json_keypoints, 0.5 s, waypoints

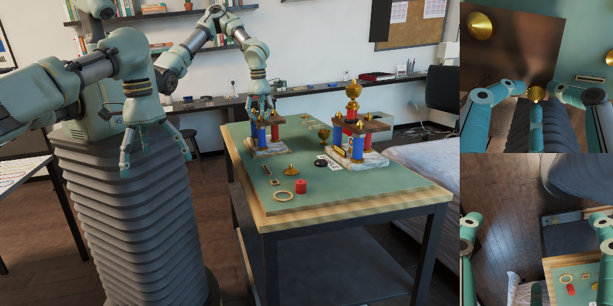R 354 -147 233, 0 0 -100, 0 100 0, 142, tips 0 -82 147, 71 41 147, -71 41 147. L 350 424 185, 0 0 -100, 98 -21 0, 34, tips 0 25 147, 21 -12 146, -22 -13 147. Base. Camera 845 -537 463, -53 76 -37, 84 53 -10
{"right": {"points": [354.7, -146.8, 353.4, 354.2, -227.8, 233.3, 354.5, -65.7, 233.4], "thumb": [0.0, -81.8, 146.7], "index": [70.7, 40.8, 146.7], "middle": [-70.7, 40.8, 146.7]}, "left": {"points": [350.1, 424.5, 304.6, 376.9, 418.7, 184.7, 324.1, 430.1, 184.6], "thumb": [0.0, 24.8, 146.8], "index": [21.2, -12.3, 146.4], "middle": [-22.0, -13.0, 146.9]}, "base": [0.0, 0.0, 0.000]}

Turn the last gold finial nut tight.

{"right": {"points": [354.6, -146.7, 353.4, 354.2, -227.7, 233.3, 354.5, -65.6, 233.5]}, "left": {"points": [350.3, 424.8, 305.2, 364.8, 447.6, 185.2, 335.8, 402.2, 185.2], "thumb": [0.0, 24.9, 146.7], "index": [21.2, -12.2, 146.4], "middle": [-22.0, -13.1, 146.5]}, "base": [0.0, 0.1, 0.000]}
